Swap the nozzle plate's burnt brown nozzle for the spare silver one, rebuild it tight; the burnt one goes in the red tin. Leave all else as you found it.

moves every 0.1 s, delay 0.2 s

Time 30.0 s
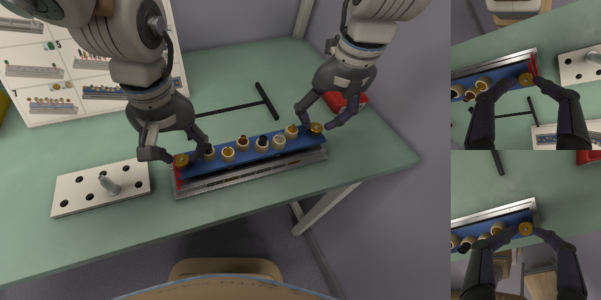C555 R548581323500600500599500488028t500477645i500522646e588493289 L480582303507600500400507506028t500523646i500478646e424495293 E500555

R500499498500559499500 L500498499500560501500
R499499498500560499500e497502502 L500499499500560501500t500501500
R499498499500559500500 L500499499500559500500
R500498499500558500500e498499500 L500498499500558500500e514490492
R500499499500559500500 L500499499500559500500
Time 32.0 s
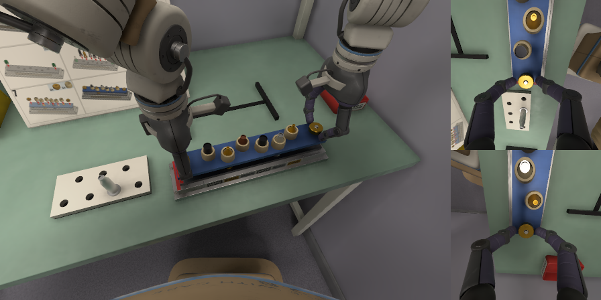C555 R548583323500600500474500596031t500476646i500523647e590499292 L480584303497600507528507404031t500524646i500476646e440479277 E500555

Rt500516493i500474488 Lt500489496i500516494
R499499499500500500500t500518492i500470486 Lt500474488i500537480
Lt500463478i500550463
R499498498500489500500t500520491i500469485 L500499499500488499500t500466481i500547467
R499498498500470500500t500519491i500470485e496494497 L500498499500466499500t500467482i500546469
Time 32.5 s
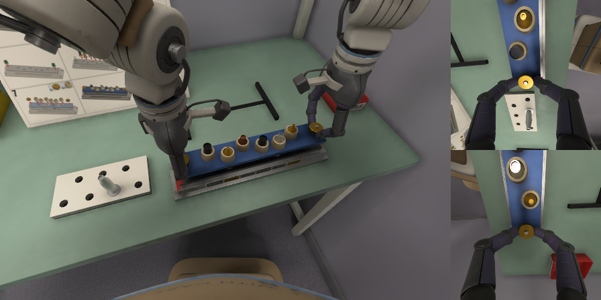C555 R548584323500600500480500598022t500481645i500519646e590500292 L480584303498600507522507403021t500519645i500481646e440479277 E500555

R499498499500453500500 L500498499501450500500t500469483i500545471
R499498498500444500500 L500498499501443500500t500470484i500544472
R499498498500442500500t500520491i500469484e495492497 L500498500500442500500t500471485i500543473e502508509
R499498498500441499500i500468484 L499498500500441500500
R499498498500440499500i500467484 L499498500501440500500t500472485i500542474
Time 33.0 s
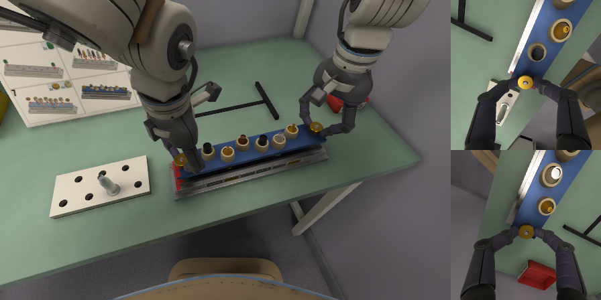C555 R548583323500600500427500568021t500482645i500519646e589497291 L480584303494600505577507436020t500518644i500482645e440481280 E500555

R499498498500441500500e494492496 L499498500501440500500t500472486
R499498498500440500500 L499498500500439500500i500541475
R500498498500441499500 L499499499500441500500
R500498498500440499500e496498500 L499498499501440500500e491510510
R500498498500441500500i500469485 L499498499501442500500
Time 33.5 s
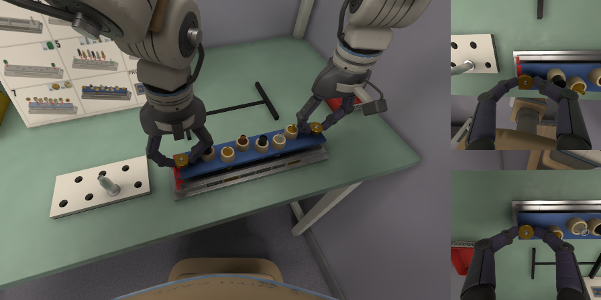C555 R548584323500600500406500465021t500481645i500519646e587492288 L480584303494600497591507541020t500518644i500482645e437487286 E500555

R500498498500440500500e499501501 L499498499500440500500
R500498498500441499500 L498498499500441500500
R500498498500442499500e498501501 L498499499500442500500e488509507
R500498498500440500500 L499498498500441500500
R501498498500440500500e500502502 L499498498500440500500
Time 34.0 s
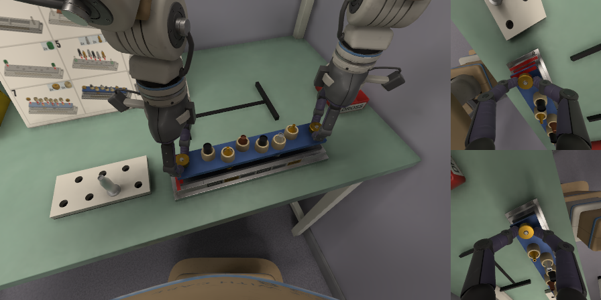C555 R548583323500600500490500400021t500481645i500519646e586491288 L480584303500600494503506600020t500518644i500482645e431492291 E500555

R501498498500440499500 L499498498500440500500
R501498498500440500500e500502502 L499498498500440500500
R500498498500441500500 L499499498500441500500t500473487i500540476
R501498498500440500500e500503502 L500498498500440500500e496506503
R500498499501441500500 L499498498500440499500
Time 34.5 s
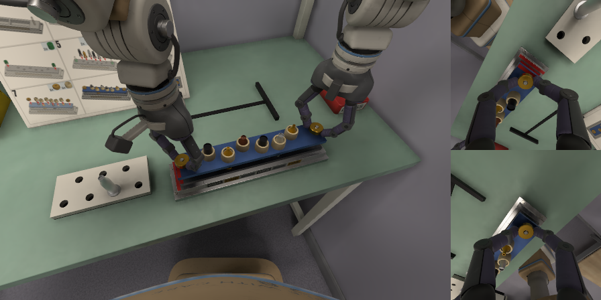C555 R548584323500600500585500448021t500481645i500518646e586491288 L480584303506600497412506547020t500518644i500481645e425497294 E500555

R500498499500444500500e499501501 L500499498500442499500e501502501
R500498499500447500500 L500498498500444500500e506494497
R500498499500461500500t500510496i500484494e499501501 L500498498500457500500t500486495i500522491
R500498498500479500500t500499500i500499500 L500499499500477500500t500499500i500501500
R500496499500504500500t500498500i500502500 L499496499500505500500t500502500i500498500
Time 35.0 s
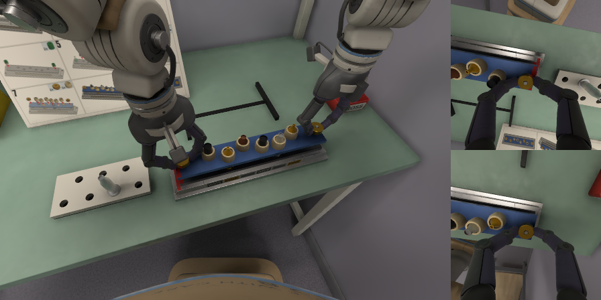C555 R548583323500600500587500550021t500481645i500519646e586491287 L480584303505600504418507443020t500518645i500482645e425498294 E500555

R500492499500529500500t500497500i500503500 L499492499500532500500t500503500i500497500e495494496
R499491499500546500500 L500492499500550500500e495491494
R499494499500555500500 L500495499500557500500
R500498499500559500500t500499500i500502500 L499498500500559500500i500499500
R500500499500560500500t500498500i500502500 L499499500500560500500t500501500i500498500
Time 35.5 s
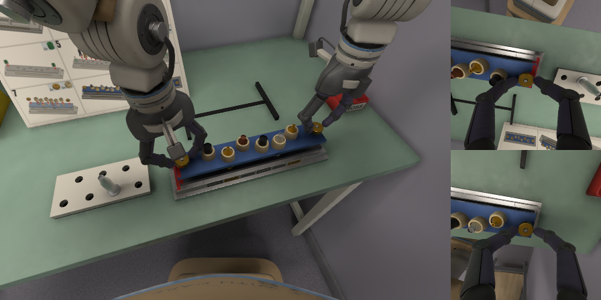C555 R548581323500600500595500531028t500478645i500522646e587491288 L480582303506600503407507463027t500522645i500478646e424495293 E500555

R500499498500559499500 L500499499500559500500t500502501e507494496
R500498498500558499500 L500499499500559500500
R499499498500559500500i500501500e499502502 L500498499500560500500t500502501i500499501
R499499499500559500500e498499500 L500498499500558501500
R500498499500560500500 L501498499500559500500
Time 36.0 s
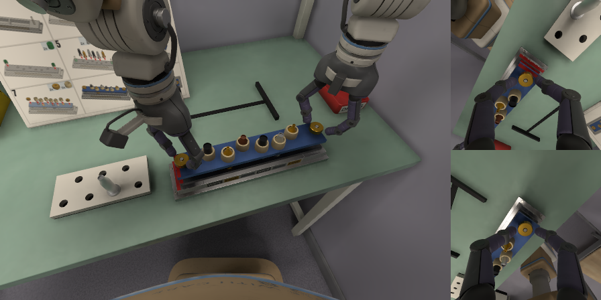C555 R548581323500600500570500428032t500475645i500524646e590496290 L480581303505600496426507567031t500524646i500477646e426492291 E500555

R500499499500560500500e498500501 L500499499500560500500
R500499499500560500500t500500501 L500499499500561500500
R499498498500560500500e497499500 L500499499500560500500e517489489
R499499498500558500500 L500499498500558500500
R500499499500559500500e497499500 L500498498501560500500
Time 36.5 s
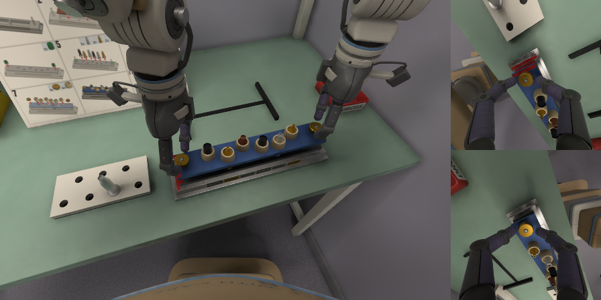C555 R548581323500600500466500406033t500475646i500524646e590496291 L480581303498600493528507596032t500525646i500476647e433488287 E500555

R500499499500560500500 L500499498500560500500
R499498499500560500500e498500501 L499499499500559500500
R499499499500560500500e498499500 L499499499500560500500
R499498499500559500500 L499499498500559500500
R499498498500559500500e499501501 L499499498500559500500
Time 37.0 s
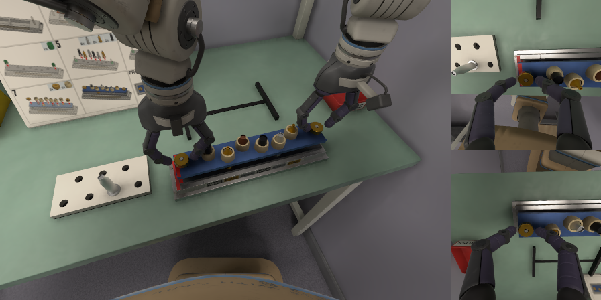C555 R548581323500600500401500488033t500475646i500524646e589496290 L480581303493600499598508518032t500525646i500476647e440482281 E500555

R500499499500559500500 L499498498500559500500e497496496
R500501499501557500500 L499501498500557500500
R499505499501553500500e501509506 L499505499499556500500
R499506499500538500500t500506500i500496500e500507504 L499506499499543500500t500495500i500506500
R500503498500521500500 L499503499500523500500
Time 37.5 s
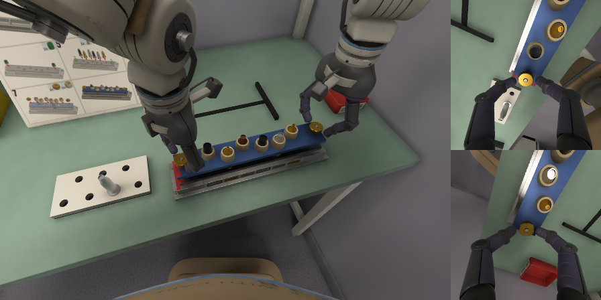C555 R548581323500600500446500584033t500475646i500524646e590497291 L480582303495600506559508420032t500525646i500476647e440478277 E500555

R500500498500507500500i500496500 L499499499500507499500t500495500
R499498499i500499500 L499498499500502499500t500491497i500513495
R499498499500500500500t500513495i500481493 L499499499t500485494i500523490
Rt500525488i500465483 Lt500485494
Rt500527486i500462479 Li500520492
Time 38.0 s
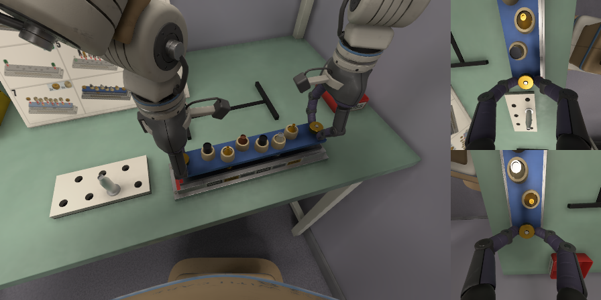C555 R548583323500600500480500598026t500480647i500522647e590499292 L480583303498600507522507403024t500521646i500480647e440478276 E500555

R499498499500489500500t500524489i500467484 L500498499500487500500i500520492
R499498499500470500500t500521490i500470485 L500498499500466500500
R499498499500454500500t500520491i500471487 L500498499501450500500
R499498499500445500500t500519492i500472488e495492497 L500498499501443500500
R499498499500442500500i500473488 L500498499500441500500
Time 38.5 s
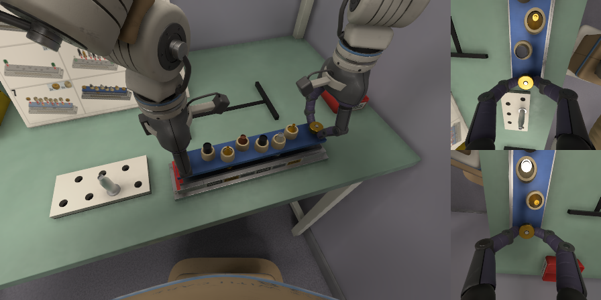C555 R548583323500600500460500592021t500482646i500520646e590499292 L480583303497600506544507410022t500519646i500481646e440479277 E500555

R499498498500441500500 L500498499500441500500e500508510
R499498498500440500500i500474489 L499498499500440500500
R499498498500441500500e493491496 L499498499501442500500
R499498498500440499500t500518493 L499498500501440500500
R499498497500441499500i500475489 L499498499500441500500
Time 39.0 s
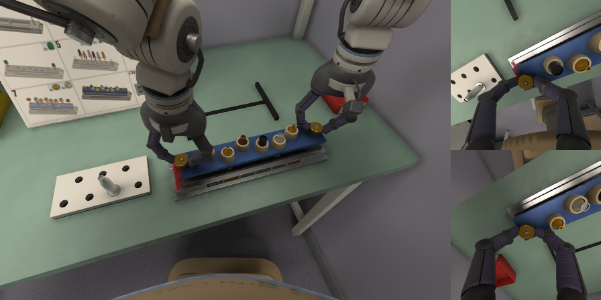C555 R548584323500600500400500509021t500482646i500520646e589495290 L480584303493600500600507497022t500519646i500481646e439484282 E500555

R499498497500441500500 L499498499500441500500e491511510
R500498497500440500500t500517493i500476490e498499499 L499498499500440500500
R500498497500440500500i500477491 L499498499501440500500
R500498497500440499500t500517493i500478491e499502502 L499498499500440500500t500487495
R500498497500441499500t500516493 L499498499500441500500
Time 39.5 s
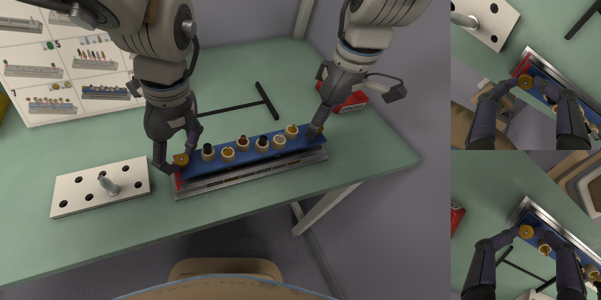C555 R548583323500600500448500415021t500481646i500519646e586491287 L480583303497600494546507588022t500519646i500481646e434489288 E500555

R501498498500442500500t500516494i500479492e499501502 L499498499500442500500e488509507
R501498498500440500500i500480492 L499498499500440500500
R501498498500440499500e499502502 L499498498500440500500
R501498498500440499500 L499498498500440500500
R501498498500441500500t500516494i500481493e500503502 L499498498500441500500e494506503
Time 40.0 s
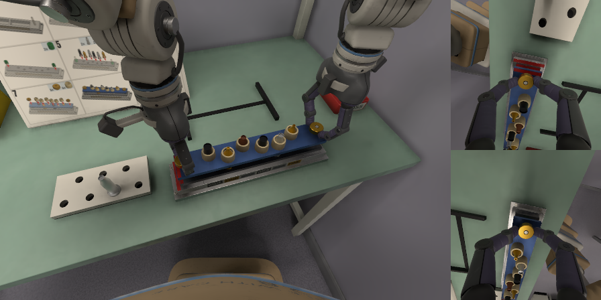C555 R548583323500600500554501416022t500481646i500519646e586491287 L480584303504600495441507581022t500519646i500481646e427495292 E500555

R501498498500440500500t500515494 L499498498500440500500
R501498499500442500500e499502502 L499498498500441500500
R501498499500443499500i500482493 L500498498500441500500
R500499499500447499500e499502502 L500499498500443500500e504503502
R500499499500461500500t500507497i500491497 L500498498500457499500t500493498i500510497
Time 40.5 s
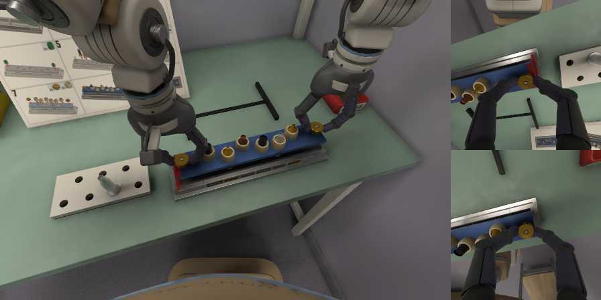C555 R548583323500600500599500512022t500481646i500519646e586491288 L480583303506600502402507482022t500519646i500481646e424498294 E500555

R500498499500480500500t500499500i500499500 L500498499500478500500t500501500i500500501
R500496499500503500500t500497500i500502500 L499496499500504500500t500502500i500498500
R500492499500528500500t500496500i500504500 L499492499500532500500t500504500i500496500
R500491499500547500500 L499492499500550500500
R499495499500556500500t500497500i500502500 L500495499500558500500e497494496
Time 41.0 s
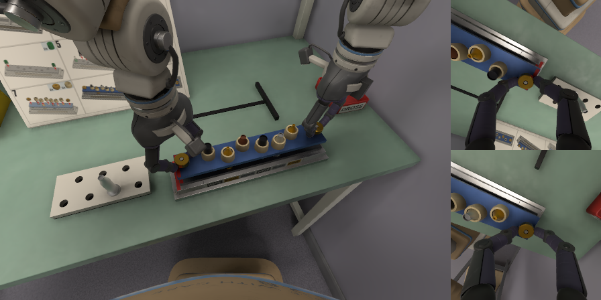C555 R548583323500600500580500561025t500479646i500521647e586491288 L480583303505600505427507432025t500521646i500479647e425499295 E500555

R499498499500558500500i500501500 L500498500500559500500t500501500i500498500e500494496
R500499499500558500500i500501500 L500499500500559500500t500501500
R500499499500560500500 L500499499500560500500
R500499498500559499500 L500498499500559500500e509492496
R500499498500559499500e498501502 L500498499500559501500
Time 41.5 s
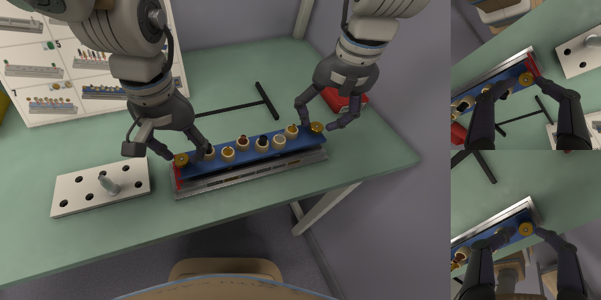C555 R548581323500600500594500465032t500475646i500524646e589494289 L480581303507600498404507529032t500524646i500476647e424496293 E500555

R499499498500560500500 L500499499500560501500
R499498499500559500500e498500500 L500499499500560500500
R500498499500559500500e497499500 L500499499500559500500
R500498499500559500500e498499500 L500499499500558500500
R499499499500560500500e498501501 L500499499500560500500
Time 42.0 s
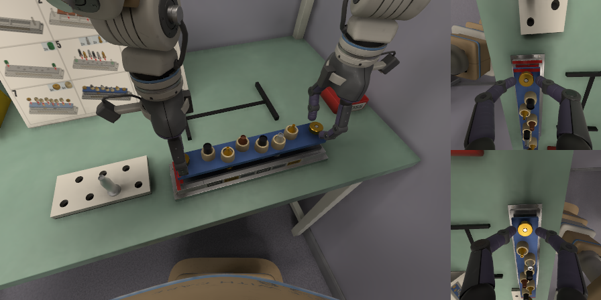C555 R548581323500600500510500401033t500475646i500524646e589496290 L480581303501600493484507598033t500525646i500476647e430491290 E500555

R499499499500559500500 L500499498500559500500
R499499498500559500500e498500501 L500498498500559500500
R500499498500559500500 L499498499500559500500
R500498499500559500500e498499500 L499499498500559500500e509489488
R499499499500559500500 L499499498500559500500
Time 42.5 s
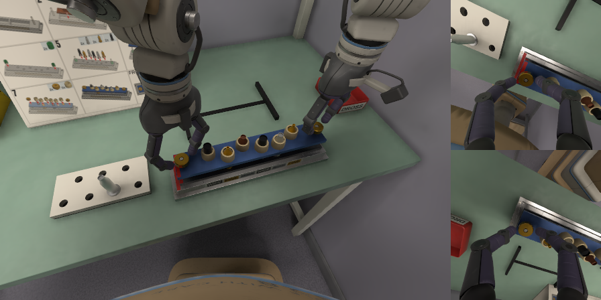C555 R548581323500600500415500447033t500475646i500524646e589496290 L480581303494600496581507558033t500525646i500476647e437486285 E500555

R499498499500559500500e498501501 L499499498500559500500
R499499499500560500500e498500500 L499499498500560499500
R499498499500560500500 L499499498500560499500
R499501498501556500500e499501501 L499501499500558500500
R500505499500553500500 L499505499500556500500
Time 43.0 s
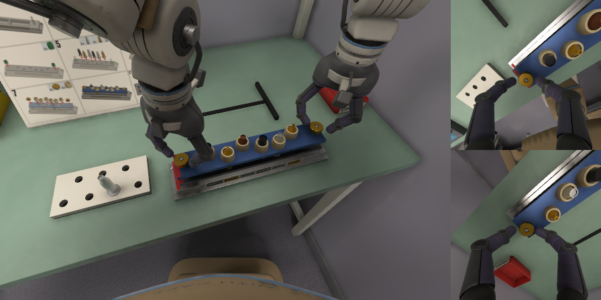C555 R548581323500600500415500553033t500475646i500524646e589496290 L480581303494600504588508452033t500525646i500476647e440480278 E500555

R500506499500540500500t500505500i500496500 L499505499500543500500t500495500i500506500
R499503499500521500500 L499502499500522500500
Rt500505500i500496500 L499500499500508500500t500495500
Rt500501500i500499500 Lt500492497i500513495
Rt500513495i500481493 Lt500485494i500523490
